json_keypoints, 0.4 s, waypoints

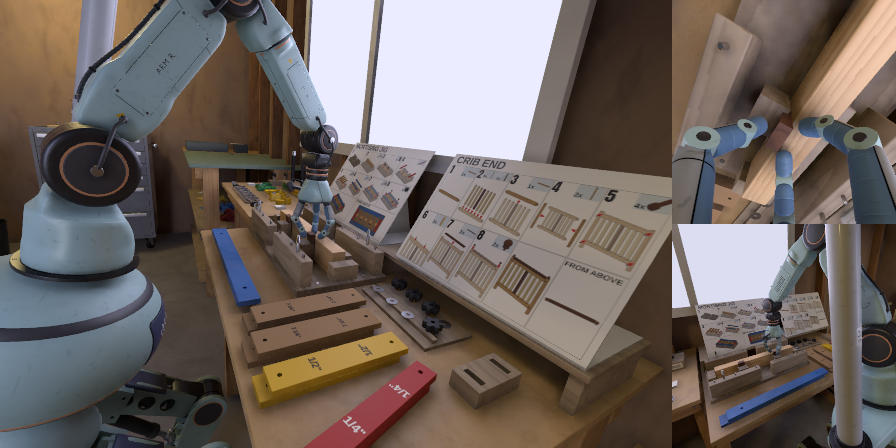R 408 124 78, 0 0 -100, 100 1 0, 35, tips 0 -27 147, 21 12 146, -21 12 146. Base. Camera 88 -610 340, 45 85 -28, 89 -45 8
{"arm": {"points": [408.0, 124.3, 197.9, 380.8, 124.1, 77.8, 435.8, 124.8, 77.9], "thumb": [0.0, -27.0, 146.7], "index": [21.4, 12.4, 145.7], "middle": [-21.3, 12.4, 145.6]}, "base": [0.0, 0.0, 0.000]}

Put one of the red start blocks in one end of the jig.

{"arm": {"points": [401.7, 96.4, 235.5, 360.9, 91.9, 115.4, 443.1, 101.3, 115.6], "thumb": [0.0, -40.2, 146.7], "index": [34.4, 20.0, 146.5], "middle": [-34.4, 20.2, 146.6]}}
